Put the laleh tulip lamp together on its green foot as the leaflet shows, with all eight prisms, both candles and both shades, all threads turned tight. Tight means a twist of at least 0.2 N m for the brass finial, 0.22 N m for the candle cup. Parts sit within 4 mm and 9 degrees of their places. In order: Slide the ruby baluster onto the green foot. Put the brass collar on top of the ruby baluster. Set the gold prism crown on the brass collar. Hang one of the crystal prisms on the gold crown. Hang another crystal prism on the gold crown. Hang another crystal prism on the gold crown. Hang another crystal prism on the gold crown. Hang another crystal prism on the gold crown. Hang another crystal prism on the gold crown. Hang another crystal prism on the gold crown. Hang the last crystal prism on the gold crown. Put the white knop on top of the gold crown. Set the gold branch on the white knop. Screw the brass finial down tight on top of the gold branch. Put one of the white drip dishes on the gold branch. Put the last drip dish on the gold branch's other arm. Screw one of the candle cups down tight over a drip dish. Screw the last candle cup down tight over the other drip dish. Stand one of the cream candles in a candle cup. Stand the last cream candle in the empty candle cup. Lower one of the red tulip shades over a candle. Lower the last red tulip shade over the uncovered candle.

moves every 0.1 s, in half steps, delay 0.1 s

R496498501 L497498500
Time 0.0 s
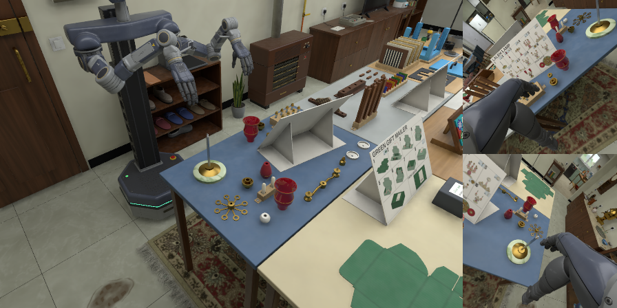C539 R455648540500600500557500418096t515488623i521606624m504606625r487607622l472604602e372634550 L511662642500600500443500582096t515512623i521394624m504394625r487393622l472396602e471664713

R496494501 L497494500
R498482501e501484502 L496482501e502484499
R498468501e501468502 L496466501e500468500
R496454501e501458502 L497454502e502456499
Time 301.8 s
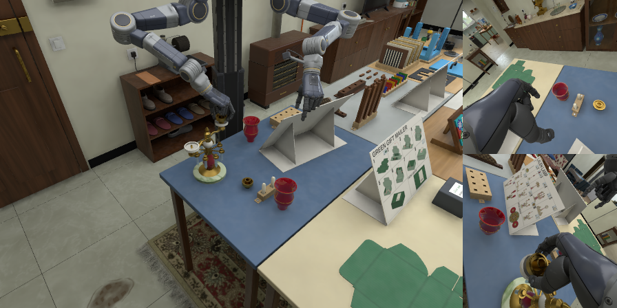C539 R489667528499600500598501483042t515518624i524576626m506575625r491540558l479540552e400584552 L565642496482598498492501600048t515496624i515411625m506456574r490460566l479460559e623591585

R504504501500550500500
R504504501500558500500r499501499l500501499
R502504500500572500500
R502504500500584500500
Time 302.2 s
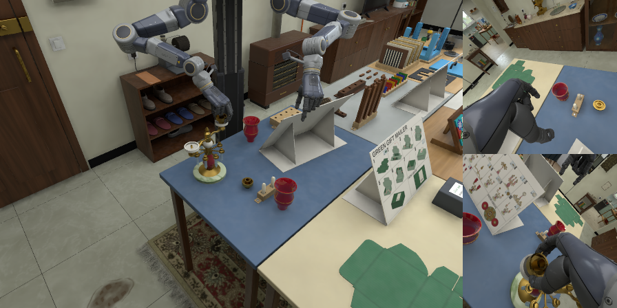C539 R490667528500600500582500443042t514518624i524575626m506575625r490541557l478541551e397597564 L565642496482598498492500600048t515496624i515411625m506456574r490460566l479460559e623591585

R504506499500594502500r500502499e559634590
R505504497502604502500e570602531
R503504496500608502500e583584493
R503504494500606502500
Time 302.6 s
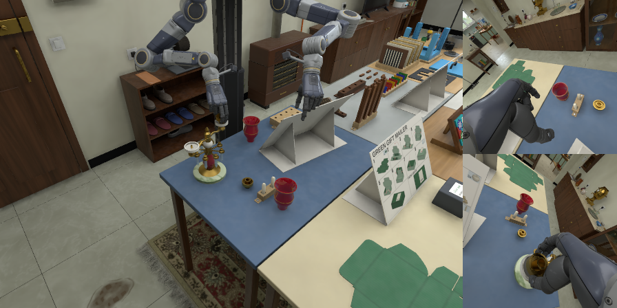C539 R490667528501600500532500405042t515518624i524575626m506575625r490543556l478541551e409627580 L565641496482598498492501600048t515496624i515411625m506456574r490460566l479460559e623591585

R503504496500602502500
R503502496500598502500i500495499m500494499
R504504499502582502500
R504504501502560502500
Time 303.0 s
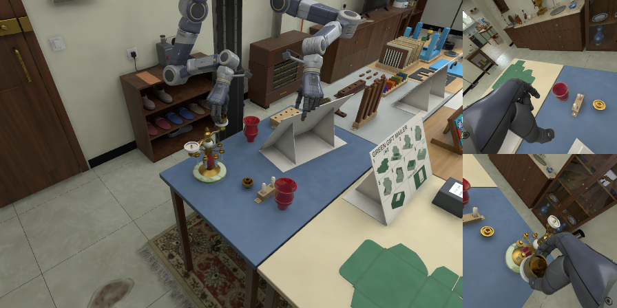C539 R490667528501600499449500414042t513516624i524573625m506574625r490543556l478541551e437646584 L565642496482598498492500600048t515496624i515411625m506456574r490460566l479460559e623591585

R504504499500546502500
R502504498500542502500
R502506500502542502500t505517497i499495499
R504506501502530502500
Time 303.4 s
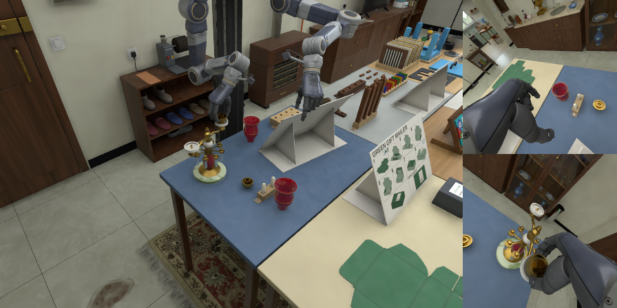C539 R490667528501600499421500438042t514517624i524574625m506574626r490543556l478541551e464651598 L565642496482598498492500600048t515496624i515411625m506456574r490460566l479460559e623591584

R504504499
hold
hold
Rt501514498e511496508
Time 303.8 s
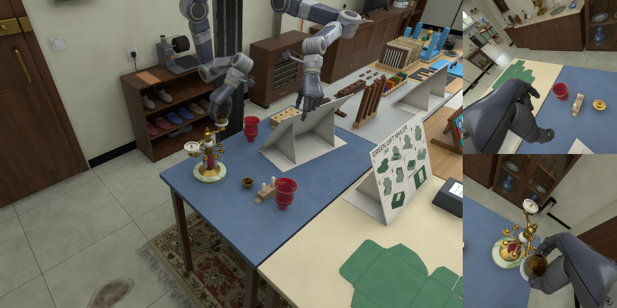C539 R490667528500600499416499446042t515518624i524575625m506575626r490543556l478541551e475649603 L565642496482598498492500600048t515496624i515411625m506456574r490460566l479460559e623591584

Rt500506499i500497500m500497499
Rt499500500i500501500m500501500e509496508
R503504496500496500500t500498500i500502500m500502500
R502504498500486500500t500498500i500503500m500503500e478504500
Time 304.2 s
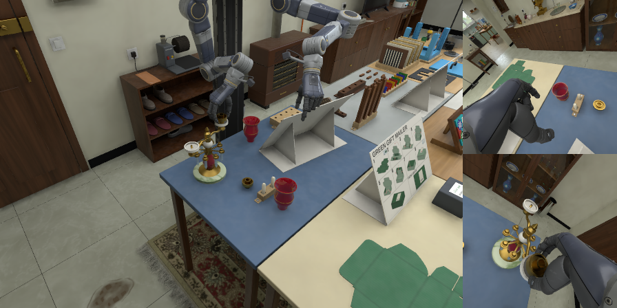C539 R490667528500600499416499446044t515516624i524575625m506575626r490543556l478541551e477648605 L565642496482598498492500600048t515496624i515411625m506456574r490460566l479460559e623591584

R502504498502478500500t500497500i500504500m500504500
R502504500502472500500t500493500i500508500m500508500r500499502l500499502e440510483
R504502499500472500500t500494500r500498506l500498505e448506495
R507500497500472500500t500496500r500499504l500499504
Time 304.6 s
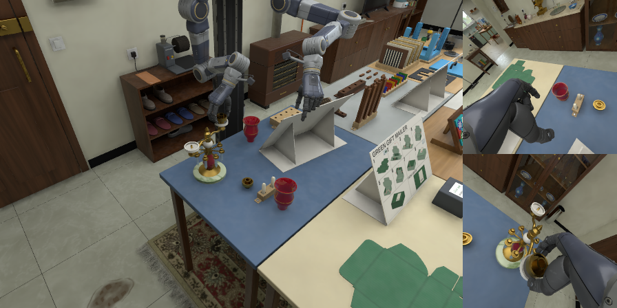C539 R489667528500600500427499432056t515511624i524582625m506582626r490543557l478541552e469650604 L565642496482598498492500600048t515496624i515411625m506456574r490460566l479460559e623591584

R504502499500472500500t500499500r500497504
R504502499500472500500r500498504l501500502e526484558
R504502499500458500500e538476572
R504504499500430500500l500500502e532468583
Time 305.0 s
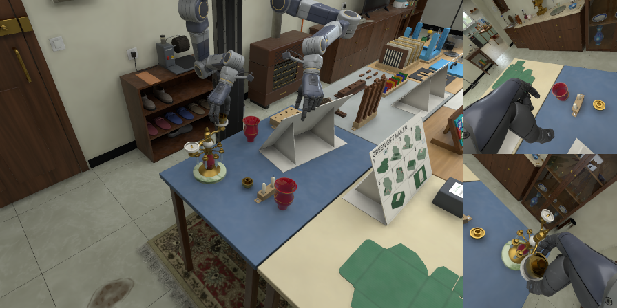C539 R490667528500600500445500417061t515509624i524584625m506584626r490539563l478540556e469648612 L565642496482598498492500600048t515496624i515411625m506456574r490460566l479460559e623591585

R502504500500410502500r500500502l500500502
R500502500498404502500
R500502498498404500500r500501501
R503502496500402500500r500501501l500500501
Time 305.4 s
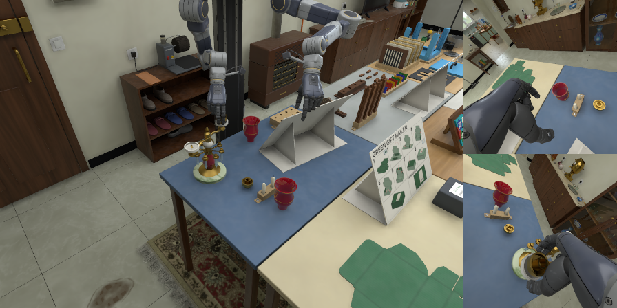C539 R489667529500600501508501400061t515509624i524584625m506584626r490539565l478540558e472643625 L565642496482598498492501600048t515496624i515411625m506456574r490460566l479460559e623591584

R505500497500398500500
R505500497500394500500
R505502497500392500500
R504504499500392500500
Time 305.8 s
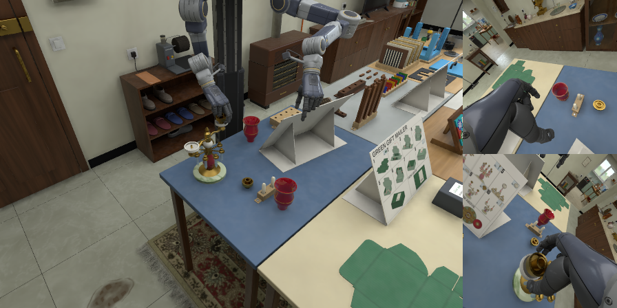C539 R489667528499600500576500435061t515509624i524584625m506585626r490540566l478540559e467648614 L565642496482598498492501600048t515496624i515411625m506456574r490460566l479460559e623591584

R504504501502394500500
R502502500502420500500
R500502500502452500500
R502504500502466500500
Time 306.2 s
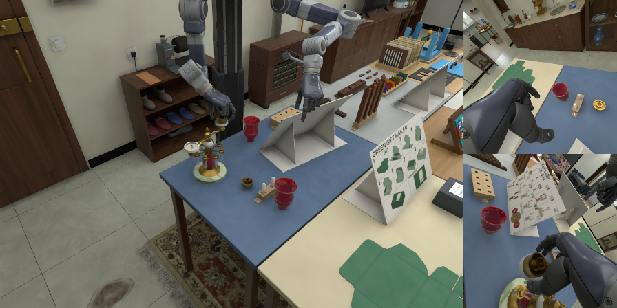C539 R490667528500600499600500496061t515509624i524584625m506585626r490540566l478540559e462651594 L565642496482598498492500600048t515496624i515411625m506456574r490460566l479460559e623591584

R504504501502468500500
R502502500502470500500
R503502496502470500500e482496466
R505504497500468502500e462494463
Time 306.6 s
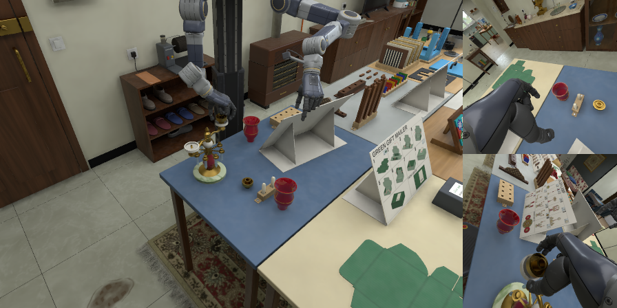C539 R490667528501600499598500520061t515509624i524584625m506585626r490540566l478540559e460651587 L565642496482598498492501600048t515496624i515411625m506456574r490460566l479460559e623591585

R503504496500462502500e441488457
R502502498500454500500e428480446
R502502500502448500500e429472441
R502504500502444500500e434466435
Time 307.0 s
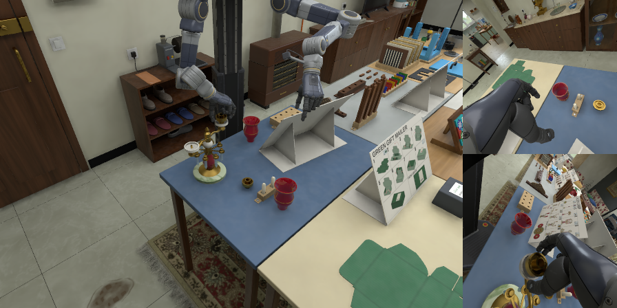C539 R490667528500600499586501550061t515509624i524584625m506585626r490540566l478540559e449648577 L565642496482598498492500600048t515496624i515411625m506456574r490460566l479460559e623591585

R502504498500426500500e432450415
R504504499500406500500e434428391
R504502499502396500500e449406377
R504502499502398500500e468394383
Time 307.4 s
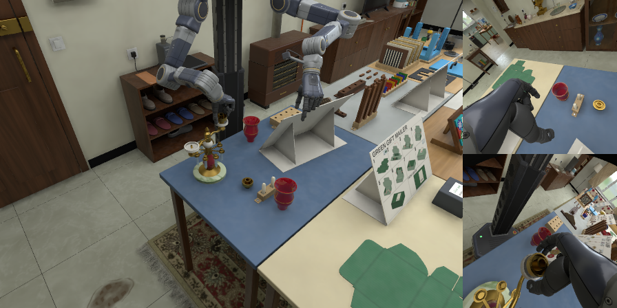C539 R489667528500600499540501591061t515509624i524584625m506585626r490540566l478540559e435637558 L565642496482598498492501600048t515496624i515411625m506456574r490460566l479460559e623591585

R504502499502434500500e487426426
hold
hold
hold
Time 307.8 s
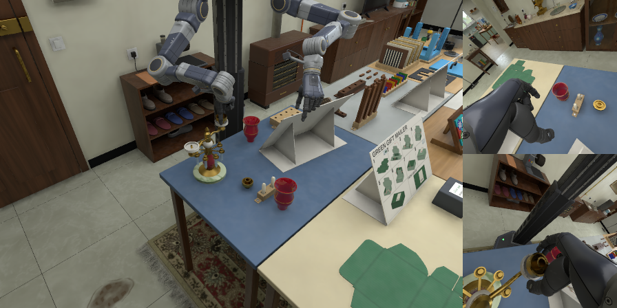C539 R490667528499600500502500600061t515509624i524584625m506585626r490540566l478540559e432622542 L565642496482598498492500600048t515496624i515411625m506456574r490460566l479460559e623591585

R500502498500500500500
R503504496
Rt500508500i499492500m500492500
Rt500513500i499488500m500488500e486488498
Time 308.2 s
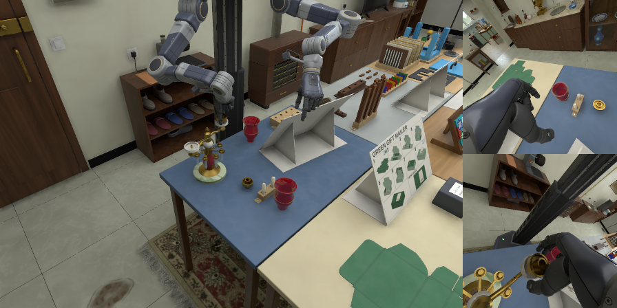C539 R489667528500600500502500600061t515509624i524584625m506584626r490540566l478540559e432623542 L565642496482598498492500600048t515496624i515411625m506456574r490460566l479460559e623591585

R502502498500502500500i500488500m500488500
Rt500510500i500495500m500494500e482484497
R502502498500522500500t501502500i500499500m500498499e467474500
R503502496500564500500t501509499i499496499m500496498r500500497l501500498e438470519
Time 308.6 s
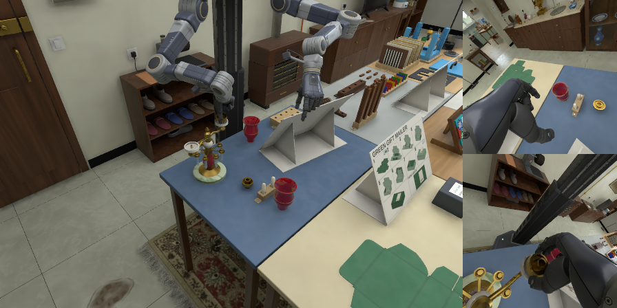C539 R490667528500600500505500600044t514517625i524575626m506576626r490540566l478540559e431621541 L565642496482598498492500600048t515496624i515411625m506456574r490460566l479460559e623591585

R502504498500596500500t502515497i499493499m500492497e425496556
R500504498500606500500t501514497r500500497l501501497
R502502498500608500500t502515497i499490498m500490497r500500497e444540608
R502502498498608500500r500500497l500500498
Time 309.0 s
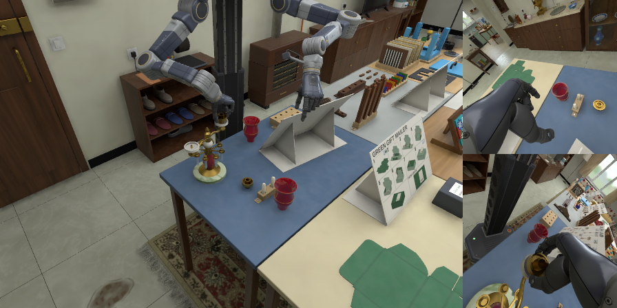C539 R489667528499600500568500573043t514518624i524576626m506576625r490540563l479540556e419621551 L565642496482598498492500600048t515496624i515411625m506456574r490460566l479460559e623591585

R502502498498608500500r500500497l500500498
R502504498500608500500i499491499m500490498r500500497l500500498e489542628
R500504498500608500500
R501504496500610500500r500501497l500501498e501518610
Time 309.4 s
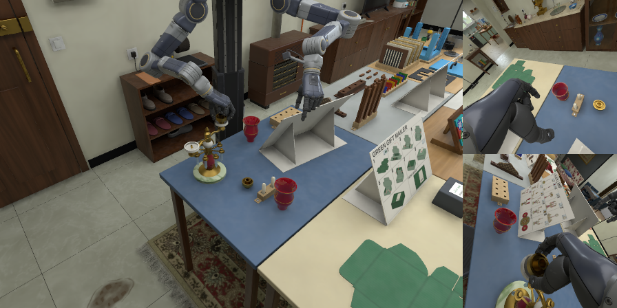C539 R490667528499600500600501500042t514518624i524575625m506576625r490540559l479540554e414631577 L565642496482598498492500600048t515496624i515411625m506456574r490460566l479460559e623591585

R501502496500604500500e495502584
R500502498500592502500e482484545
R502504498500584502500t502515497r499501499l500501498e477480514
R502504498500584500500e493494503
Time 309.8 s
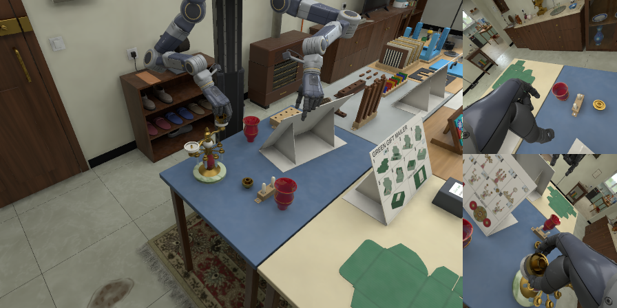C539 R490667528500600500578501438043t515518624i524575626m507576626r490541557l478541552e414633594 L565641496482598498492500600048t515496624i515411625m506456574r490460566l479460559e623591585

R502504498500590500500e521518498
R502502498500596502500r500502499e539530477
R503502496500602502500e554538451
R503502494498606502500e577546445
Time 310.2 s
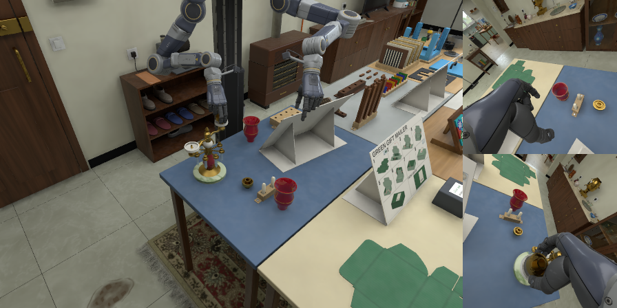C539 R489667528500600500522500402042t515518624i524575626m507575626r490542556l478542551e419636591 L565642496482598498492500600048t515496624i515411625m506456574r490460566l479460559e623591585

R501502494498606500500e613558480
R501502496500596500500t506517498i498493499e631554516
R502502498500576500500t510518498i498495499m499493498
R504504499500558500500
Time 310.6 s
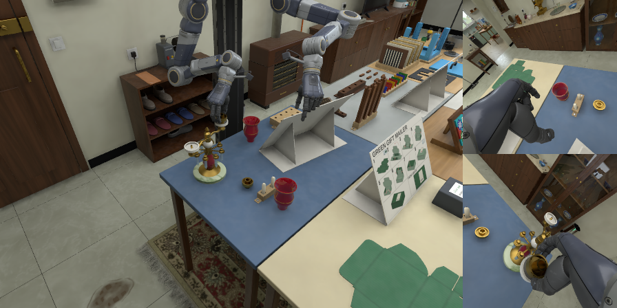C539 R489667528500600499442500418042t509517624i524573626m507573625r490543556l478542551e442648586 L565642496482598498492500600048t515496624i515411625m506456574r490460566l479460559e623591584

R502506498502552500500t513517497
R502506498502548502500
R505506497500530502500t514517497i498492498
hold
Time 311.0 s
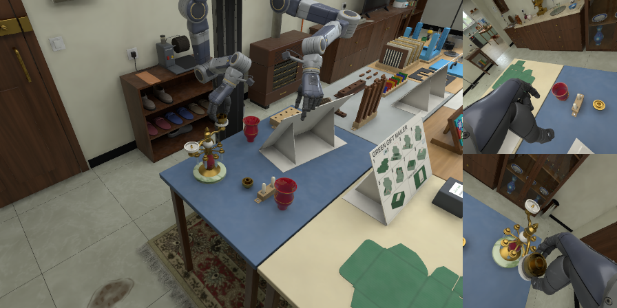C539 R489667529500600500419500442040t510518624i524575626m506573625r490543556l478542551e471650602 L565641496482598498492501600048t515496624i515411625m506456574r490460566l479460559e623591584

R504504491500502500500
hold
R505504493
R505504493498504500500
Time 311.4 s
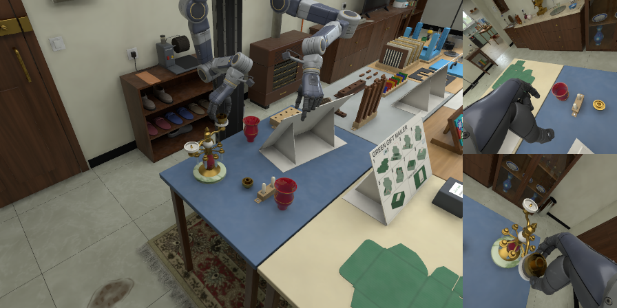C539 R489667529499600500416500446041t512518624i523575625m506573625r490543556l478542551e475649603 L565642496482598498492500600048t515496624i515411625m506456574r490460566l479460559e623591584

R505506493498522500500e552486514
R505506493500538498500e598472522
R505504493500530500500e575474513
Re528488503
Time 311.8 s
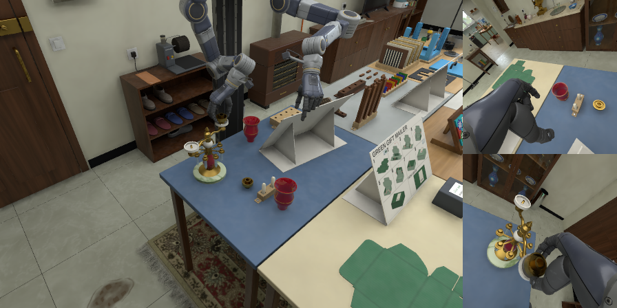C539 R489667529500600500408500461041t512518624i524575625m506573625r490543556l478542551e485646606 L565642496482598498492501600048t515496624i515411625m506456574r490460566l479460559e623591584

hold
hold
R502504498500500500500
hold
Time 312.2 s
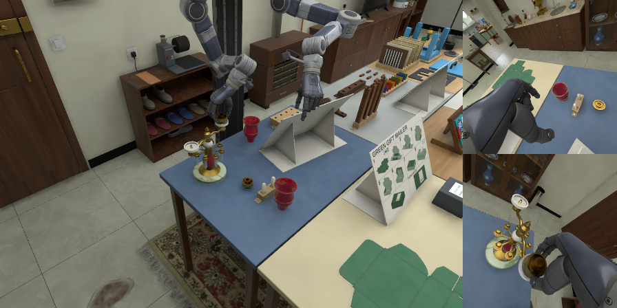C539 R489667529499600500407499463041t512518624i524575625m506572625r490543556l478542551e489645607 L565642496482598498492501600048t515496624i515411625m506456574r490460566l479460559e623591584

hold
Ri498490498m499496499
R504504499500500500500
hold
hold
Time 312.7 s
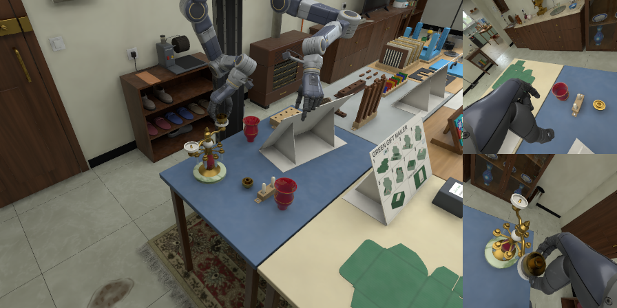C539 R489667530499600500407499463040t514518624i523575625m506572625r490543556l478542551e488645607 L565642496482598498492500600048t515496624i515411625m506456574r490460566l479460559e623591584

hold
hold
R502504498
hold
hold
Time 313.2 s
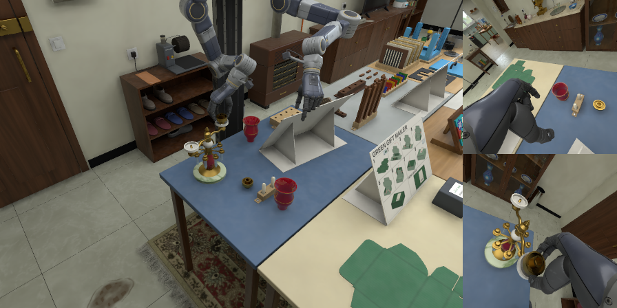C539 R489667530499600500407499463039t516519624i523576625m505571625r490543556l478542551e487645607 L565642496482598498492500600048t515496624i515411625m506456574r490460566l479460559e623591584

hold
R504504491500502500500t504509499i499493499m500499500
R505504485500504498500t501502500i500499500m500499500e527490499
R505504485t501499500i500501500m500501500e528488505
R504506489498500500500t502498500i500503500m500503500e517492507
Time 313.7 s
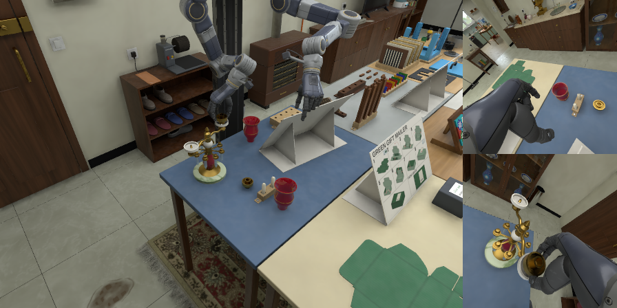C539 R489667529500600500407500464041t513517624i523575625m505571625r490543556l478542551e490644607 L565641496482598498492501600048t515496624i515411625m506456574r490460566l479460559e623591584

Rt503498500i500504500m500504500
R503502494t503496500i500507500m500509500r500499501l500499501
R502490498t501493500i501506500m501512500r500499502l501497503e519490506
R502476500m501508500r500498506l500499504e537480511
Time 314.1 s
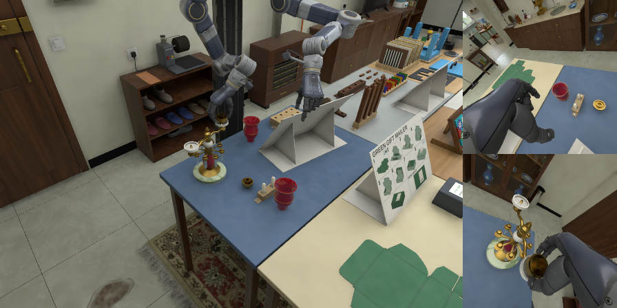C539 R490667528500600500407500464050t515513624i523580625m505576625r490543556l478542551e492643608 L565642496482598498492500600048t515496624i515411625m506456574r490460566l479460559e623591584

R504468501500492500500t499497500m501504500r500499504l501498504e536478513
R504468501500482500500t499500500r500499507l501499506e526480515
R502476498500474502500t500501500r500499505l501499504e513486521
R502486498500468502500r500499503l500500503e500492524
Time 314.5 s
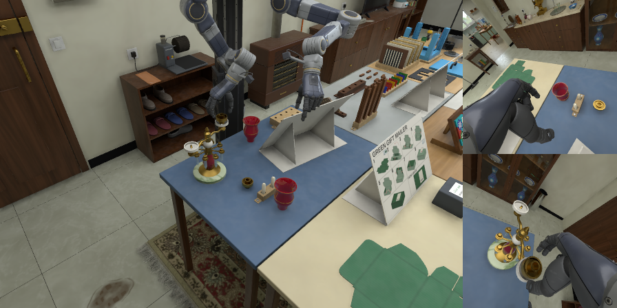C539 R490660528500600500409500458061t515508624i524584625m506584625r490541562l479539556e499639611 L565641496482598498492501600048t515496624i515411625m506456574r490460566l479460559e623591584

R502490498500464500500r500500502e484502521
R502490498500462500500r500500501l500500501
R502490498500464500500
R504492499500464500500
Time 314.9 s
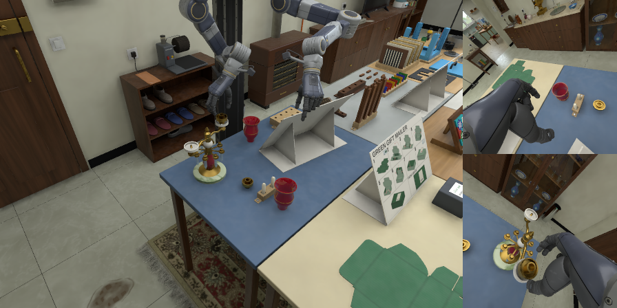C539 R489657528500600500424500435060t515509624i524584625m506584625r490540566l479539559e495639616 L565642496482598498492500600048t515496624i515411625m506456574r490460566l479460559e623591584

R504492499500464500500
R504490499498464500500
R504490499500464500500
R502490498500464502500
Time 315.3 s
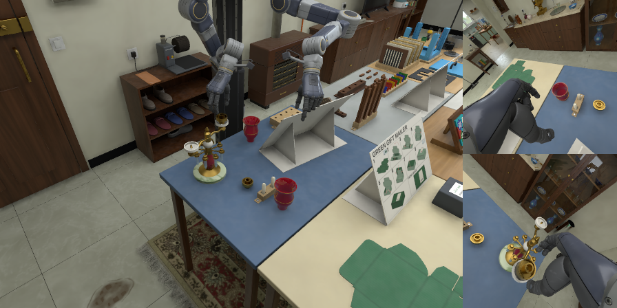C539 R490654528501600499445500417060t515509624i524584625m506584625r490540566l479539559e488642617 L565642496482598498492500600048t515496624i515411625m506456574r490460566l479460559e623591584

R502492500500464502500
R502492500500462500500
R502492498500462500500
R504492499500464500500
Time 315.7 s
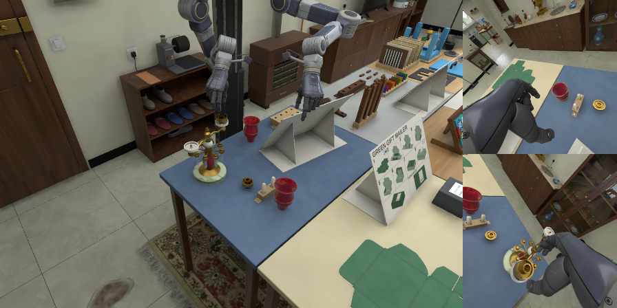C539 R489652528500600499471499404060t515509624i524584625m506584625r490540566l479539559e482644617 L565642496482598498492500600048t515496624i515411625m506456574r490460566l479460559e623591584

R504492501500464500500
R502490500500464500500
R502490498500464500500
R502492498500464500500
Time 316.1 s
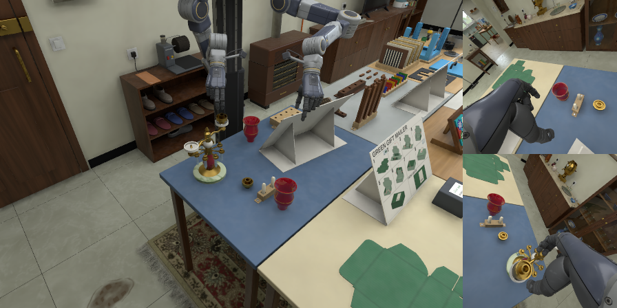C539 R490649528500600499499499400060t515509624i524584625m506584625r490540566l479539559e478645615 L565642496482598498492500600048t515496624i515411625m506456574r490460566l479460559e623591584

R502492500500464500500
R502492500500464500500
R502494500500466500500
R502494500500468500500
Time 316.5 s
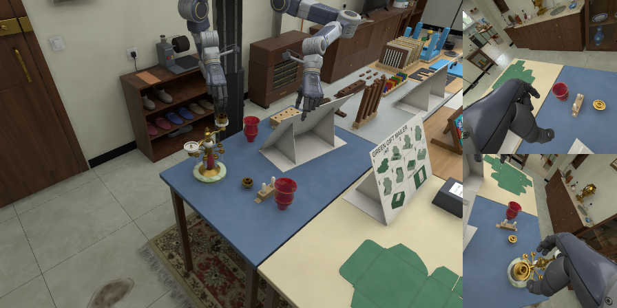C539 R489646528501600499527499404060t515509624i524584625m506584625r490540566l479539559e474648609 L565642496482598498492500600048t515496624i515411625m506456574r490460566l479460559e623591584

R504494501500472500500
R500498498500478500500
R486504485500486500500
R471508470500492500500
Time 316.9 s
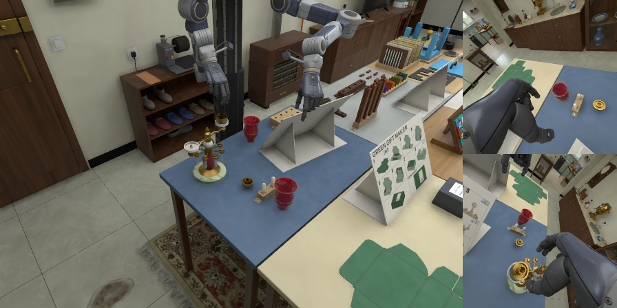C539 R489644528501600499547498412060t515509624i524584625m506584625r490540566l479539559e468650602 L565642496482598498492500600048t515496624i515411625m506456574r490460566l479460559e623591584

R453514455502492500500
R439516442502490500500
R430516437500488500500e414492446
R430516437500488500500e415484452
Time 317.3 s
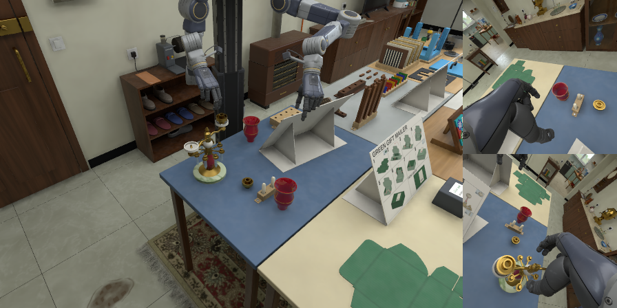C539 R479646519500600500553499415060t515509624i524584625m506584625r490540566l479539559e456650592 L565642496482598498492501600048t515496624i515411625m506456574r490460566l479460559e623591584

R430516437500490500500e421480455
R432516435500490500500e429476457
R434514435498488500500e434472458
R436514440498488500500e440470461
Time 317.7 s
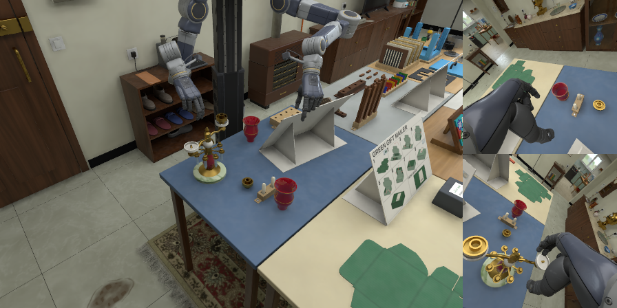C539 R463649505501600500560500420060t515509624i524584625m506584625r490540566l479539559e440647583 L565642496482598498492501600048t515496624i515411625m506456574r490460566l479460559e623591585

R448512450500492500500
R464508463500496500500
R483506481
hold
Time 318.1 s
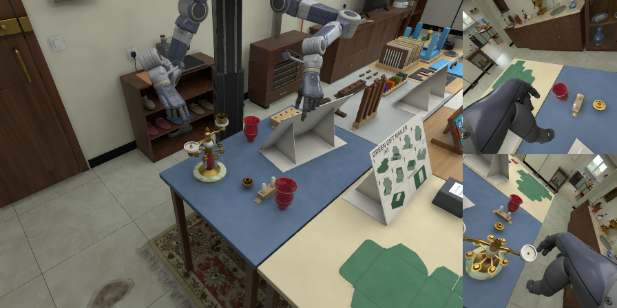C539 R450651494501600500566499425060t515509624i524584625m506584625r490540566l479539559e430642576 L565642496482598498492500600048t515496624i515411625m506456574r490460566l479460559e623591585

hold
hold
hold
B501495499
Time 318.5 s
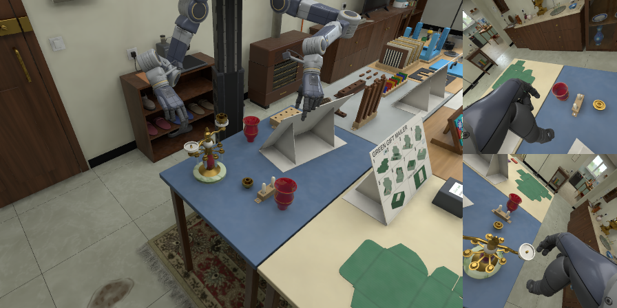C539 R450651494501600500566499425060t515509624i524584625m506584625r490540566l479539559e430641576 L565642496482598498492501600048t515496624i515411625m506456574r490460566l479460559e623591585

B503486497
B504476495
B506466493
B507458491
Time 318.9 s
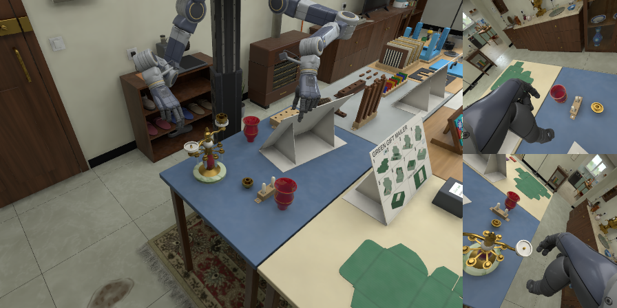C539 R445651492501600499565499424060t515509624i524584625m506584625r490540566l479539559e425641573 L560642493482598498493501600048t515496624i515411625m506456574r490460566l479460559e618591581

B509450491
B509445489
B510442488
B509441486
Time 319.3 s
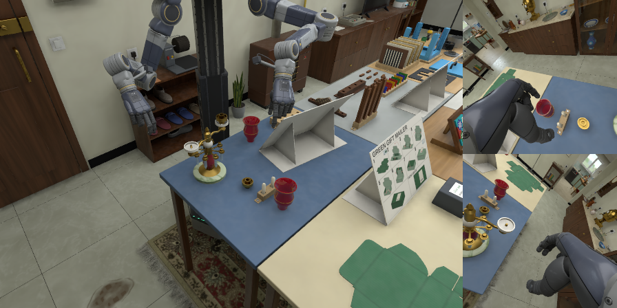C539 R419651484502600499563498422060t515509624i524584625m506584625r490540566l479539559e404641564 L534641482483599498496501600048t515496624i515411625m506456574r490460566l479460559e598592568

R511502495 B509442485
B508444485
B507447486
B506451488
